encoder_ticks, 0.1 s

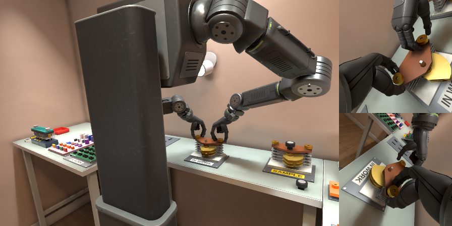R joints 47 43 -85 101 70 -39 -28, 408 -72 96, 0 -1 -100, 17 98 -1, 36, tips 13 15 105, 19 64 105, 5 63 105, -8 34 56, -18 33 50. L joints 14 27 -52 109 10 -62 30, 420 43 97, 0 0 -100, -88 47 0, 35, tips 13 -15 104, 20 -63 105, 5 -63 105, -8 -33 56, -18 -32 50. Torso joints 882. Base. Camera -468 -364 425, 83 53 -20, 52 -85 -8
2584,2533,1085,3192,2846,1602,1734,36,13,15,105,19,64,105,5,63,105,-8,34,56,-18,33,50,2213,2360,1454,3290,2166,1339,2394,35,13,-15,104,20,-63,105,5,-63,105,-8,-33,56,-18,-32,50,882,0,0,2048

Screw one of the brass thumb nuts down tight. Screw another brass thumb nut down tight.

2643,2467,1068,3064,3135,1443,1252,36,13,15,105,20,63,105,5,64,106,-8,34,56,-17,33,49,2200,2347,1464,3293,2133,1317,2427,35,12,-15,104,20,-63,105,5,-63,105,-8,-34,56,-18,-32,49,882,0,0,2048
